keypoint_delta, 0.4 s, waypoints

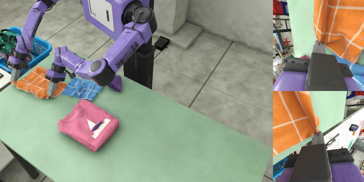R -666 994 934, -36 75 -56, -40 -66 -63, 2. L -448 995 838, -36 75 -56, 40 66 63, 2. Base. Camera 1835, 0 76 65, 100 0 0

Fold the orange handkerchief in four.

R505510507499499499502505504 L507510510499498499502505505 B500500500
